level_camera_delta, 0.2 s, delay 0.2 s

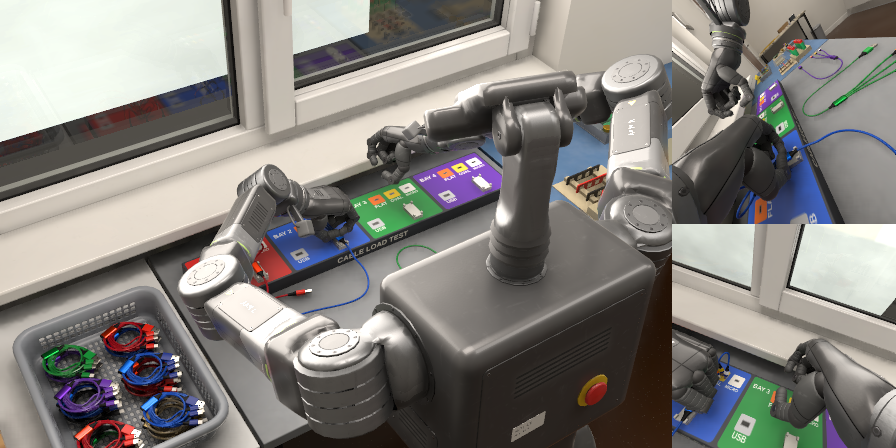R 86 1051 1328, -41 91 -9, -50 -15 85, 13, tips 17 27 106, 17 67 107, 7 43 74, -10 41 66, -22 39 60. L 11 1119 1219, 18 98 13, -84 22 -50, 0, tips 16 -43 103, 20 -52 105, 7 -43 70, -10 -40 62, -21 -39 56. Base. Camera 1160, 0 67 75, 100 0 0

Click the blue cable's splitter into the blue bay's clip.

R500501501t500500500i499500500m500500500r500500500l500500500 L498527495498501501500t505479483i506523482m500500496r500500496l500500497 B500500500
